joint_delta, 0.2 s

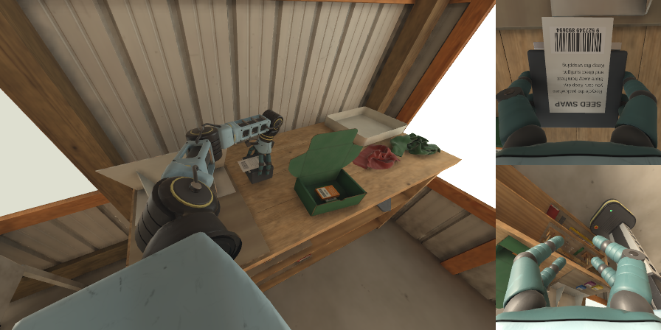R joints 99 56 -88 105 -73 87 16, 465 -179 1116, -2 25 -97, -84 -53 -12, 40, tips 18 -28 131, 19 28 131, -19 28 131, -19 -28 131. L joints 54 68 -54 63 -107 100 74, 426 563 953, -26 4 -97, 14 99 0, 112, tips 19 66 130, 19 -69 129, -19 -73 126, -19 70 128. Torso joints 770. Base. Head 60 42. Camera 99 78 1476, 37 64 -67, 87 -50 0

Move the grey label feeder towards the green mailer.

R500505500504500499499501t500500500i500500500m500500500r500500500 L498501512490527512618492t500471505i500547505m500547507r500453506
